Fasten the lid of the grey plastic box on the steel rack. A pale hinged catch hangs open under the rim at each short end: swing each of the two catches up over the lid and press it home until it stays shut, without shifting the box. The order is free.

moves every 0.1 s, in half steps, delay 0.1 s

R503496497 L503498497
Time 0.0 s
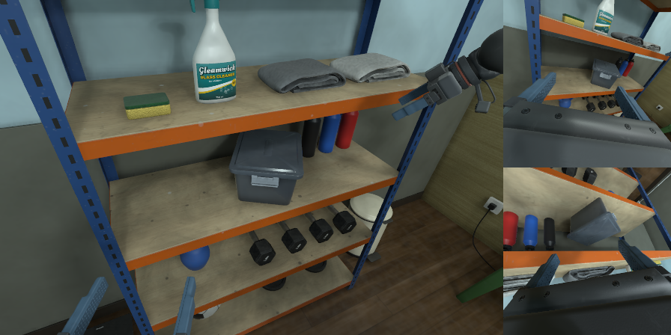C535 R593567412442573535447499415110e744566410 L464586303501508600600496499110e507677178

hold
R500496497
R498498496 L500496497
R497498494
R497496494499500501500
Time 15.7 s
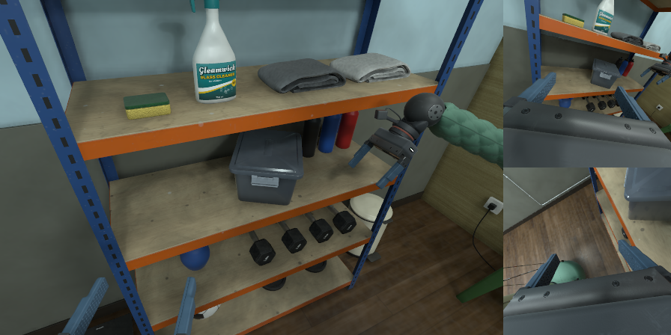C535 R577608395441576472474515596110e727609396 L464586303501508600600496499110e539644168

Re502468489 Le517470505
Re501468490 Le517468505
R503496497e501470490 Le514472505
Re500476494 Le510476504
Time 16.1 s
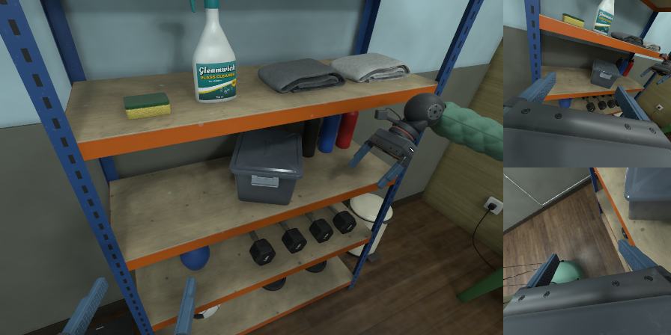C535 R577608395441576472474515596110e729602392 L464586303501508600600496499110e544637168

Re497480497 Le507480504
Re496482499 Le506482505
Re496484499 L501494499e504484507
Re496486499 Le503486506
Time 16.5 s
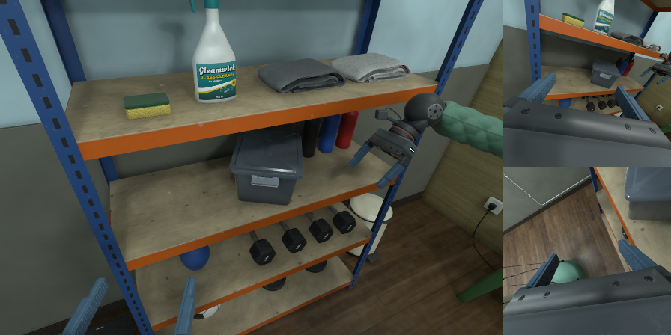C535 R577608395441576472474515596110e730597390 L464587303501508600600496499110e547633168

Re496488502 Le503488506
R501494496
Re494494503 Le500492506
hold
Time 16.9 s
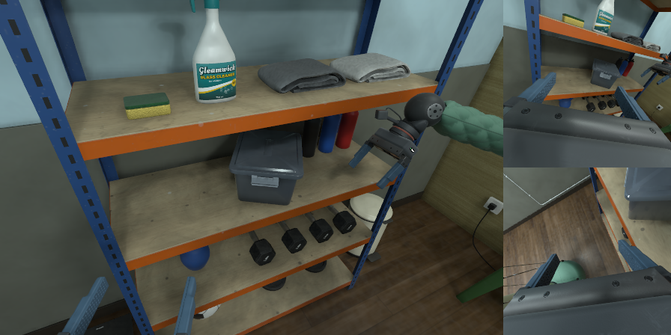C535 R577608394441576472474515596110e731594389 L464586303501508600600496499110e548630168

hold
hold
hold
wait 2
Le479480478
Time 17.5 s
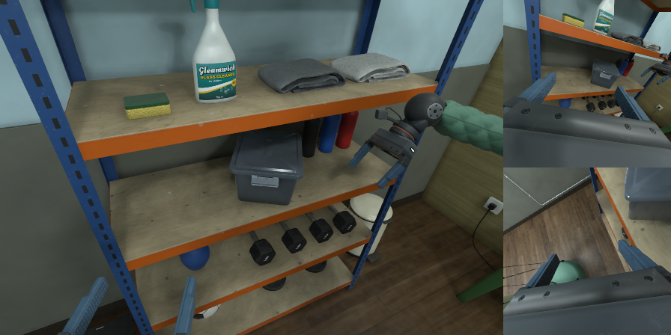C535 R577608394441576472474515596110e731594388 L464586303501508600600496499110e548630168

Le458458445
L500496494e448446433
Le447444437
Le447442442
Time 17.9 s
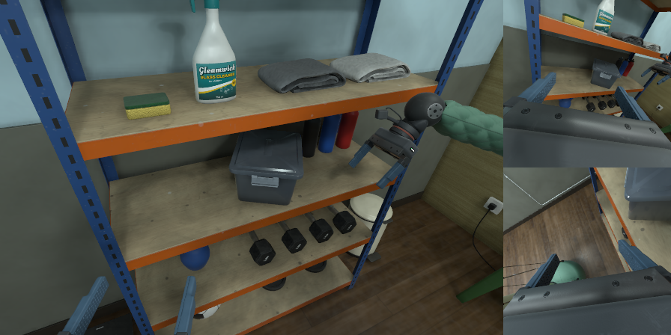C535 R577608394441576472475515596110e731594388 L464586303501508600600496499110e539620154

Le447440448
Le450438454
Le453438459
Le455438466
